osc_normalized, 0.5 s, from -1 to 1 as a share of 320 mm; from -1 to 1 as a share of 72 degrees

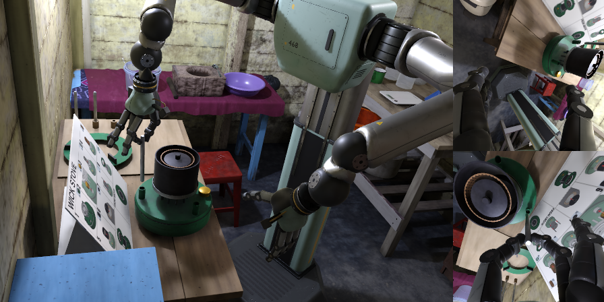R 601 -155 268, 0 0 -100, 99 11 0, 6, tips 0 -13 145, 23 78 145, 0 11 146, -23 89 140. L 543 249 223, -4 -55 -84, -7 -83 55, 126, tips 0 76 145, 23 -74 146, 0 -74 147, -23 -74 146. Base. Camera 1170 642 846, -65 -56 -52, -71 69 14

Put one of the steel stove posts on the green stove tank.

[0.003, 0.011, -0.009, 0.000, 0.000, 0.000, 1.00, 0.000, 0.000, 0.000, 0.000, 0.000, 0.000, 0.000, 0.000, 0.000, 0.000, 0.000, 0.000, 0.000, 0.000, 0.000, 0.000, 0.000, 0.000, -1.00, 0.000, 0.000, 0.000, 0.000, 0.000, 0.000, 0.000, 0.000, 0.000, 0.000, 0.000, 0.000, 0.000, 0.000, 0.000]
